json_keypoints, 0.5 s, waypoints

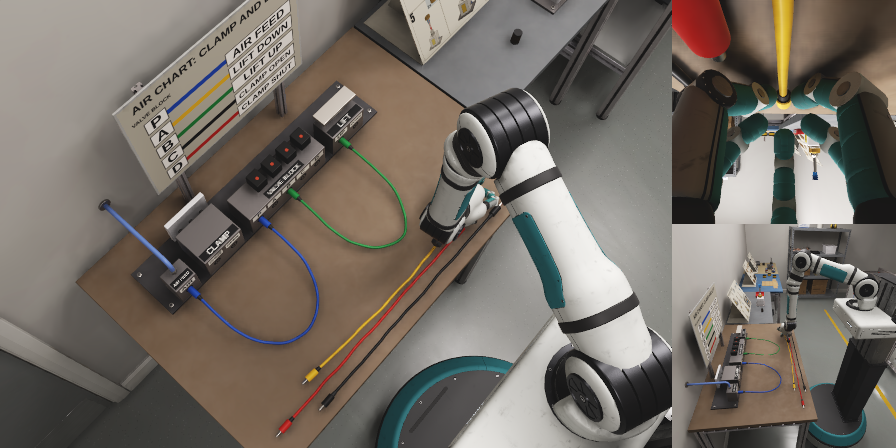R 439 -323 877, 8 -71 -70, 65 -49 58, 29, tips 0 -23 145, 21 -7 145, 13 18 145, -13 18 145, -21 -7 145. Base. Camera 240 367 2264, 25 -28 -93, -75 -66 0
{"arm": {"points": [429.9, -237.8, 960.7, 423.7, -311.5, 863.1, 455.2, -335.5, 891.4], "thumb": [0.0, -22.5, 145.2], "index": [21.3, -6.8, 144.7], "middle": [13.1, 18.2, 144.6], "ring": [-12.9, 18.0, 144.9], "little": [-20.9, -6.6, 144.9]}, "base": [0.0, 0.0, 0.000]}

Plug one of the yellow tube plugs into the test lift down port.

{"arm": {"points": [431.2, -241.7, 954.9, 427.7, -317.4, 859.9, 452.2, -336.8, 882.2], "thumb": [0.0, -15.9, 146.5], "index": [16.0, -4.9, 146.4], "middle": [10.1, 14.5, 146.4], "ring": [-9.5, 13.4, 146.7], "little": [-15.0, -4.9, 146.7]}, "base": [-0.1, -0.3, 0.000]}
